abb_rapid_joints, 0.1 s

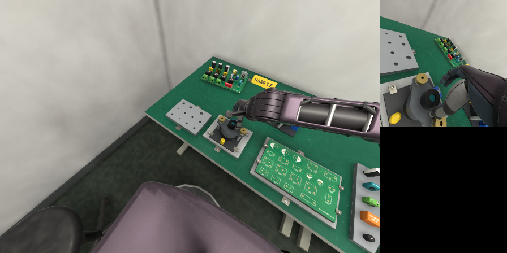R joints 100 27 -106 122 54 -67 83, 451 28 855, 0 0 -100, 92 39 0, 55, tips 13 0 104, 20 67 106, 5 67 105, -8 34 55, -18 32 50. Torso joints 542. Base. Camera 111 34 1250, 47 28 -84, 51 -86 0
MoveAbsJ [99.9,26.5,-105.6,121.9,53.8,-67.4,83.4], vmax, fine, tool0;
g_MoveTo 54.7;
Set_thumb [12.9,-0.4,104.2];
Set_index [20.4,66.8,105.5];
Set_middle [5.4,66.9,105.2];
Set_ring [-8.5,33.9,55.2];
Set_little [-17.6,32.4,50.3];
Set_torso [542.4];
Set_base [0.0,0.0,0.0];

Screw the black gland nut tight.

MoveAbsJ [99.9,26.0,-105.3,122.7,53.7,-68.3,84.5], vmax, fine, tool0;
g_MoveTo 37.4;
Set_thumb [16.9,7.6,105.2];
Set_index [20.4,67.3,105.5];
Set_middle [5.4,67.7,105.1];
Set_ring [-8.6,34.2,54.7];
Set_little [-17.3,32.4,50.5];
Set_base [0.2,0.1,0.0];
